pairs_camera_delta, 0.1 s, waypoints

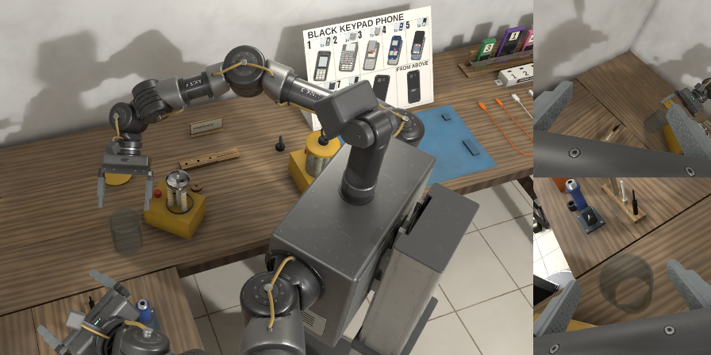R -343 64 1566, -6 100 0, -100 -6 -3, 100. L -325 212 1086, -69 -26 67, 61 -70 36, 110. Base. Camera 1405, 7 -64 -77

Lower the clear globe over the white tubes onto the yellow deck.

R: position x=-1 y=+4 z=+3 rotation rx=+0.1 ry=+0.2 rz=+0.3 | L: position x=+0 y=+0 z=+0 | base forward=+1 left=+0 turn_left=+0.0
